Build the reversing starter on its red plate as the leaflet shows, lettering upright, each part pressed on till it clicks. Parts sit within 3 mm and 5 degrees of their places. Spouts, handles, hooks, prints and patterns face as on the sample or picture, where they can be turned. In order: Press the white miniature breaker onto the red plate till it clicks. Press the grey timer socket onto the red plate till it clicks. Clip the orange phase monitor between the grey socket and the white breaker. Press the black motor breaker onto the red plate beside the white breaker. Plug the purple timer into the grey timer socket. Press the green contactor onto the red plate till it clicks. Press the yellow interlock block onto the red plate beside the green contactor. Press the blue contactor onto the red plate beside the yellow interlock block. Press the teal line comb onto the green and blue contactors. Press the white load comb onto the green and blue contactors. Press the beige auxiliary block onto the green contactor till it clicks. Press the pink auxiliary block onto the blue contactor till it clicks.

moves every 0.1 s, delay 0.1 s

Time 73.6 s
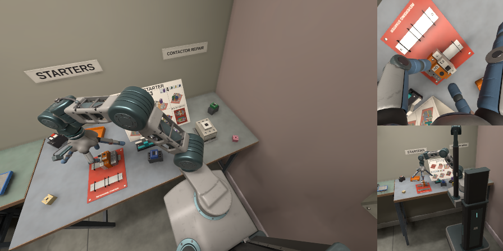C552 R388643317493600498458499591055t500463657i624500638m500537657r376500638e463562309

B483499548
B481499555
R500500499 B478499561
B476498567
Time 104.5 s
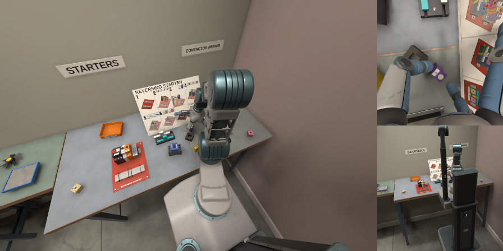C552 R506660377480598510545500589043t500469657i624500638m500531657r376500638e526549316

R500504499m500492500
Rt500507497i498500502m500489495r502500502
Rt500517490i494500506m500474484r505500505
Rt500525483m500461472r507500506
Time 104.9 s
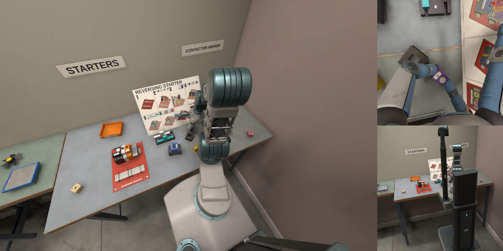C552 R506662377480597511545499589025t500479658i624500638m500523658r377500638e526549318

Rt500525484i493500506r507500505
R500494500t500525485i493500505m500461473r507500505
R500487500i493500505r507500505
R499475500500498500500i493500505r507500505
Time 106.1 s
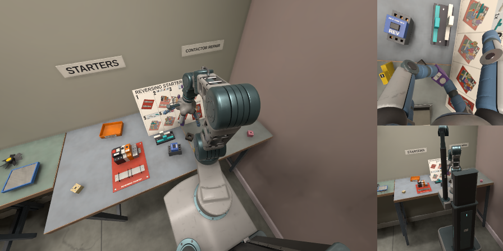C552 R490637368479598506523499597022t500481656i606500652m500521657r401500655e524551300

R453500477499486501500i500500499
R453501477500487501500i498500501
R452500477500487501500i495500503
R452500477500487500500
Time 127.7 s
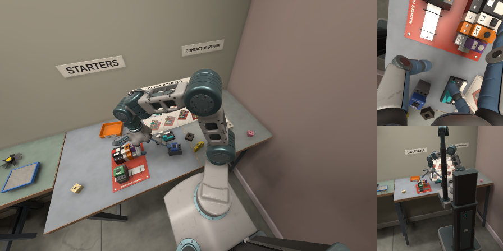C552 R445646329499600500505500600050t500466657i623500639m500534657r376500638e514553318

R548500528500519499500
R550500526500519499500
R552501524501518499500
R553501520501518500500
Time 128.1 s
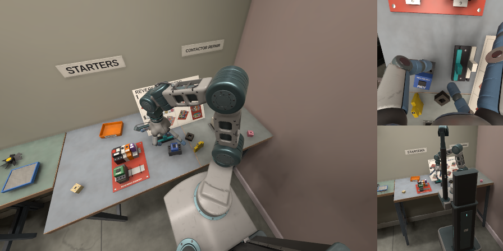C552 R468646343500600500537500593050t500466657i624500639m500534657r376500638e529551317

R553500518500519500500
R554499517500519499500
R553501517500518499500
R549504515500516499500
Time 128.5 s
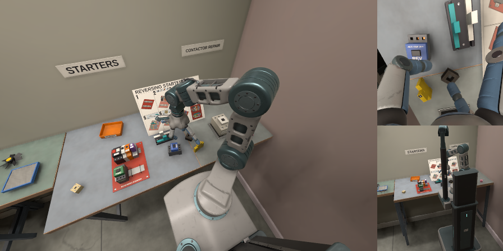C552 R491646352500600500561500580050t500466657i624500639m500534657r376500638e543550312

R542508513500513499500
R527511509500508499500
R513512504500504500500
R504508501
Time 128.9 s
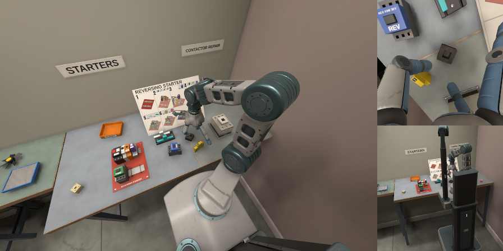C552 R509649357500600500575500567050t500466657i624500639m500534657r376500638e549549309

hold
hold
hold
B496500500
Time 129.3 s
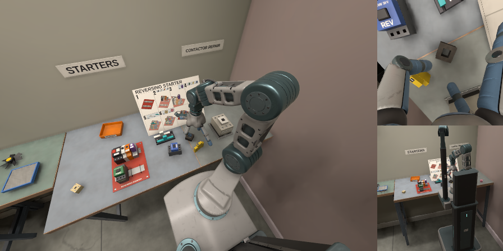C552 R510651358500600500575500566050t500466657i624500639m500534657r376500638e549549310

B483500500
B469500500
B461500500
B465500500
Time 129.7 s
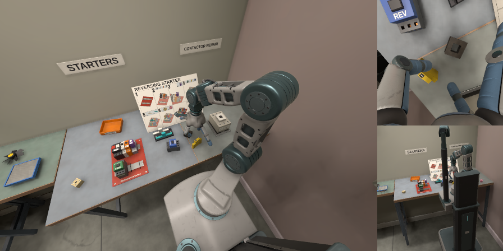C552 R510651358500600500575500566050t500466657i624500639m500534657r376500638e548550312

B478500501
hold
hold
hold
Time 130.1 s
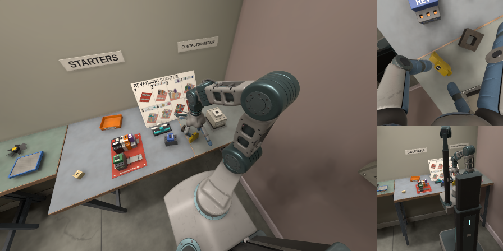C552 R510651358500600500575500566050t500466657i624500639m500534657r376500638e549549309

hold
R500500500
hold
hold
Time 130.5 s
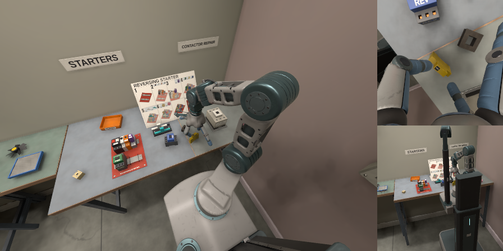C552 R510651358500600500575500566050t500466657i624500639m500534657r376500638e549549310

hold
R500504500
R501509500
R501513500
R501515500t500506500m500495500
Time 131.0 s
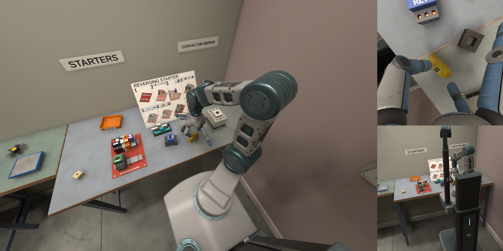C552 R510653358500600500575500566050t500466657i624500639m500534657r376500638e549550310

R500514500t500512500m500489500
R500511500t500512500m500489500
Rt500505500m500492500
R500501500t500507496i499500501m500489495r502500502
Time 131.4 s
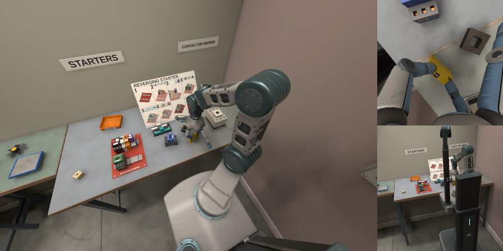C552 R510659358500600500575500566032t500476658i624500639m500526657r376500638e546550313

Rt500517490i497500503m500474485r506500505
Rt500526484i493500506m500462474r507500506
R500499500i493500506m500462474r507500505
R500494500t500525486i493500506m500461474r507500505
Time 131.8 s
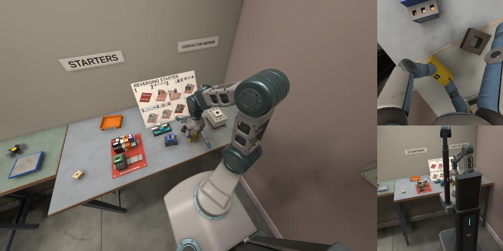C552 R510659358500600500575500566028t500477656i622500640m500524657r379500641e546550313

R499486500500499500500i493500505r507500505
R497473499500497500500i494500504r507500505
R494463497500494500500i495500504m500461473r507500505
R486459494500490500500i493500504r507500504
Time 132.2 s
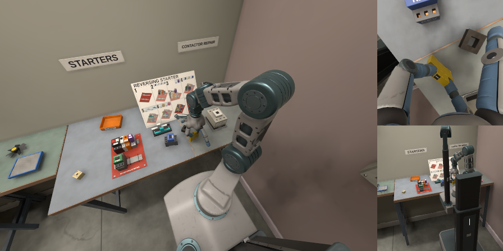C552 R509653358500600500574500567027t500478656i612500648m500524657r389500648e549550310

R476462490500485499500i494500504r507500504
R465471486500483499500i496500502r508500504
R457480483499482499500i496500502r507500504
R451490481499481500500
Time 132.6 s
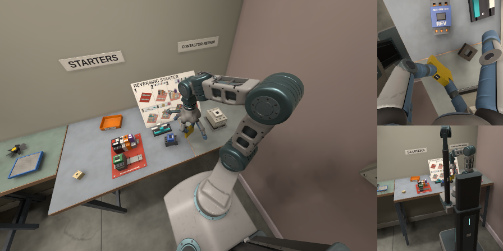C552 R500637354500600501560499580027t500478656i606500652m500524657r397500653e550549307

R448497480499481500500t500524487i496500502r503500502
R448500479500481500500i496500502r502500501
R448500479500481500500
R448500479500481501500i497500501
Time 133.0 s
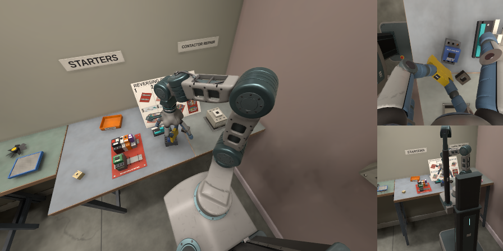C552 R479635345501600500535499594027t500478656i601500654m500524657r402500656e540549312

R448500480500481501500
R449500480500481501500i498500501
R449501479499481501500
R449501479499481500500
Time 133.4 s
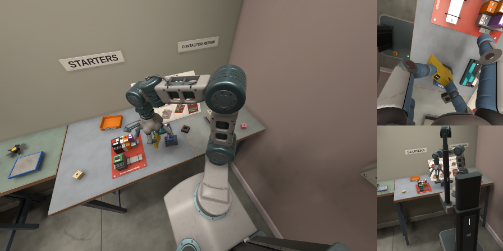C552 R459635337501600501511499599027t500478656i598500655m500524657r403500656e523550317

R449500480500481500500
R448500480500481501500e457511500
R450501480500481501500
R454503481500484501500
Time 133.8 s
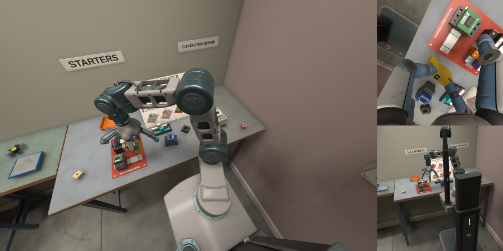C552 R435635327501600500479500598027t500478656i598500656m500524657r403500656e504553317

R459504483500487501500
R472506489500492501500
R485507494
R494505498
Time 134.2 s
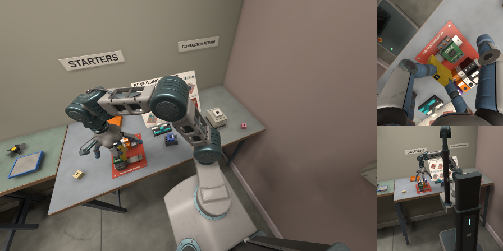C552 R419636320501600500461501592027t500478656i598500656m500524657r403500656e488558316

hold
hold
hold
hold
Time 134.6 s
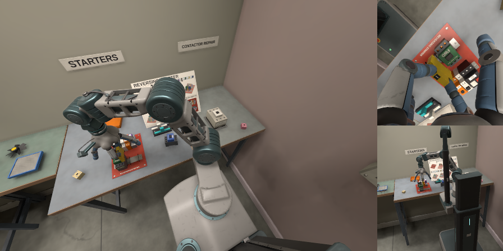C552 R416638319500600500460500592027t500478656i598500656m500524657r403500656e487558315

R500506500502500501500t500523487m500460472
R500514500503501501500
R500522499
R500528500
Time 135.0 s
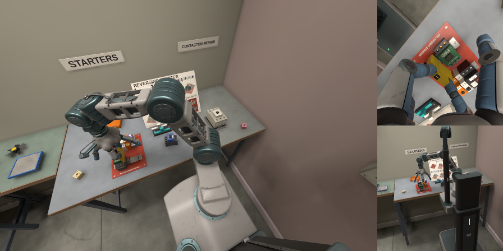C552 R416641319499600502461498592027t500478656i598500656m500524657r403500656e487558315

R500529500
R501527500
R500519500
R501513500
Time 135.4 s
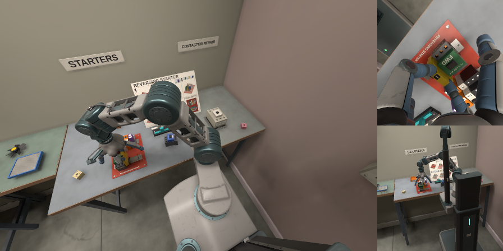C552 R416651319499600502461498592027t500478656i598500656m500524657r403500656e483561315

R500509500
R500509500
R500510500
R501510500
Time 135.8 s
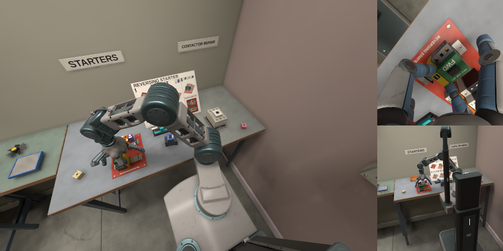C552 R416658319499600502461497592027t500478656i598500656m500524657r403500656e482562315

R501513500
R501515500t500525486m500462474
R500515500
R500515500
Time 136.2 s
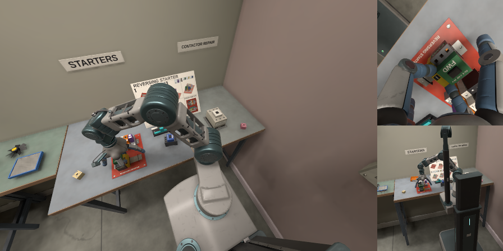C552 R415659320498600502461497592027t500478655i598500656m500524656r403500656e481562315

hold
hold
R500508501
R500502501
R500499500
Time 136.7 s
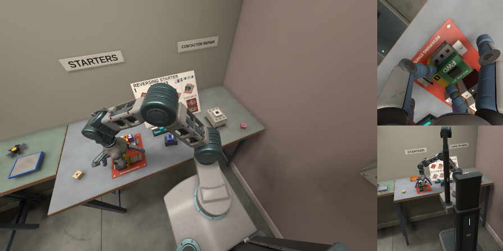C552 R416658320499600502461497592027t500479655i598500656m500524656r403500656e481562315

R500497500
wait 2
R500499500t500519490m500469482
Rt500506497m500489495
R500500500t500499500m500501500
Rt500497500m500503500
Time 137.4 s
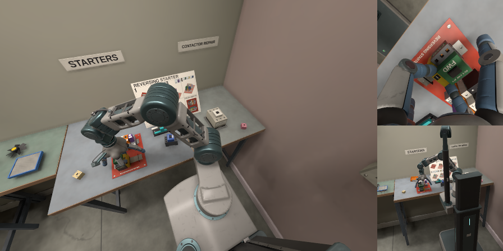C552 R416658319499600502461497592029t500478655i598500656m500526657r403500656e482562315

Rt500496500m500504500
hold
R500499500i502500499m500501500r498500499
R500493500t500497501i514500492m500501500r486500492
